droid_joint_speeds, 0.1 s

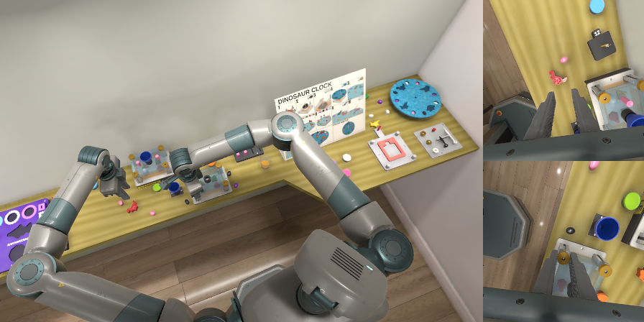R joints 93 -4 -97 82 -87 83 170, 557 157 934, 1 0 -100, 99 11 1, 23. L joints 105 53 -108 91 -82 84 -68, 641 393 988, 0 0 -100, 97 -24 0, 31. Torso joints 704. Base. Camera 61 143 2041, 44 -16 -88, -40 -92 -3

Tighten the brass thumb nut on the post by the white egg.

[0.00, 0.00, 0.00, 0.00, 0.00, 0.00, 0.00, 1.00, 0.00, 0.00, 0.00, 0.00, 0.00, 0.00, 0.00, 0.76, 0.000, 0.000, 0.000, 0.00]
